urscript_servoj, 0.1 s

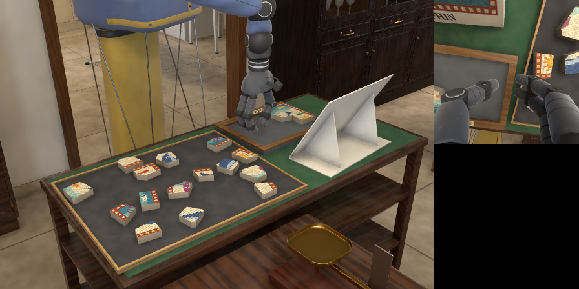R joints 94 50 -113 100 -70 -1 -117, 747 -363 85, 0 0 -100, -22 -98 0, 30, tips 0 -27 176, 15 26 178, -15 26 178. Torso joints 777. Camera 1422 -1536 710, -51 73 -46, 82 57 -2
servoj([1.6457, 0.8688, -1.9803, 1.7493, -1.2154, -0.0172, -2.0499])
rq_move(204)
set_thumb([0.000, -0.027, 0.176])
set_index([0.015, 0.026, 0.178])
set_middle([-0.015, 0.026, 0.178])
set_torso([0.777])

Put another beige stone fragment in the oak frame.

servoj([1.6703, 0.9314, -2.0115, 1.7396, -1.2134, -0.0074, -2.1387])
rq_move(202)
set_thumb([0.000, -0.028, 0.176])
set_index([0.015, 0.026, 0.177])
set_middle([-0.015, 0.027, 0.178])
set_torso([0.776])
